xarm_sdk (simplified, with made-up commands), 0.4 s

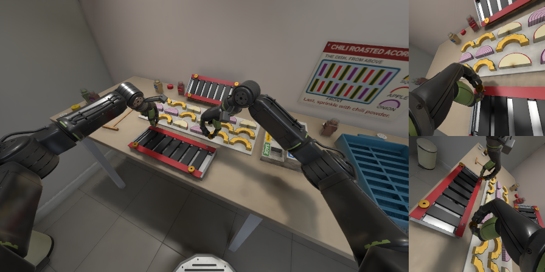R 536 -24 105, -1 -1 -100, 51 86 -1, 11, tips 15 35 124, 23 60 125, 7 61 125, -10 43 56, -22 41 51. L 654 237 71, -2 0 -100, -100 -5 2, 18, tips 15 -29 124, 24 -63 125, 6 -62 125, -10 -43 56, -22 -42 50. Base. Head 0 44. Camera 107 2 511, 72 0 -70, 0 -100 0
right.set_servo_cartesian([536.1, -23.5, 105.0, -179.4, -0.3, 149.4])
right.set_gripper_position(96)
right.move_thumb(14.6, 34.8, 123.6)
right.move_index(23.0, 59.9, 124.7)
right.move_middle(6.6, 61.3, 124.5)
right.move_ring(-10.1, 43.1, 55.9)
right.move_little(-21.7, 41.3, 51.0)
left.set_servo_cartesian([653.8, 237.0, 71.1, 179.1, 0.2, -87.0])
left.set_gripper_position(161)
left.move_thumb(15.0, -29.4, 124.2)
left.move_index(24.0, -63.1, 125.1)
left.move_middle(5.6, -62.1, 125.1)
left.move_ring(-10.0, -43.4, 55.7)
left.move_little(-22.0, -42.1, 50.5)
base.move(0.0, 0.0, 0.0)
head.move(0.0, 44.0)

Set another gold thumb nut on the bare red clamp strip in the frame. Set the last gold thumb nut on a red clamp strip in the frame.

right.set_servo_cartesian([530.2, -12.4, 63.7, -179.3, -0.4, 153.4])
right.set_gripper_position(0)
right.move_thumb(16.0, 44.7, 120.6)
right.move_index(22.3, 56.4, 123.6)
right.move_middle(6.4, 56.4, 122.6)
right.move_ring(-10.2, 43.4, 55.7)
right.move_little(-20.9, 40.4, 51.8)
left.set_servo_cartesian([654.4, 236.8, 60.3, 179.5, 0.2, -86.9])
left.set_gripper_position(29)
left.move_thumb(16.1, -42.8, 120.7)
left.move_index(22.4, -55.4, 123.5)
left.move_middle(5.6, -58.1, 124.1)
left.move_ring(-10.2, -43.6, 55.6)
left.move_little(-21.6, -42.1, 50.4)
base.move(0.0, -0.2, 0.0)
